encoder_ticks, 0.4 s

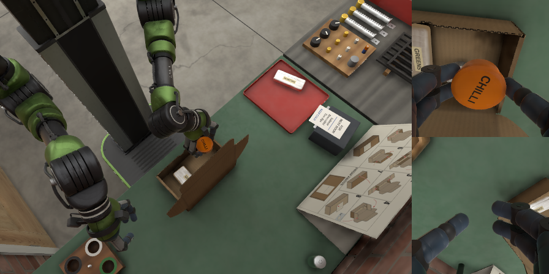R joints 0 -5 121 -19 -74 -144, 501 -242 248, 14 7 -99, -82 57 -7, 24, tips 0 -21 145, 12 20 146, -12 20 146. L joints -36 0 93 -40 -108 -56, 430 70 110, 19 1 -98, -2 100 1, 43, tips 0 30 144, 12 -29 146, -12 -31 146. Torso joints 836. Base. Camera 702 -137 989, -30 24 -92, 69 72 -4
2043,1990,3419,1832,1200,411,24,0,-21,145,12,20,146,-12,20,146,1637,2046,3101,1597,820,1411,43,0,30,144,12,-29,146,-12,-31,146,836,0,0,2048

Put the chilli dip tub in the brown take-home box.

2043,1990,3420,1833,1200,410,24,0,-21,145,12,20,146,-12,20,146,1612,2118,2880,1649,909,1502,28,0,15,140,12,-16,143,-12,-17,143,836,0,0,2048
